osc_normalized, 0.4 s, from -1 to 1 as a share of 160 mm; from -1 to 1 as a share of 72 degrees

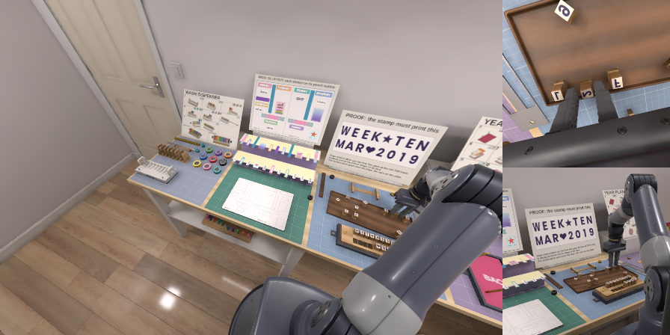R 570 -284 36, 0 0 -100, 4 100 0, 24. Base. Camera 17 180 686, 65 24 -72, 35 -94 0

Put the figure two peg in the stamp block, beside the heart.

[-0.002, 0.002, -0.060, 0.001, 0.002, 0.000, 0.97, 0.000, 0.000, 0.000]
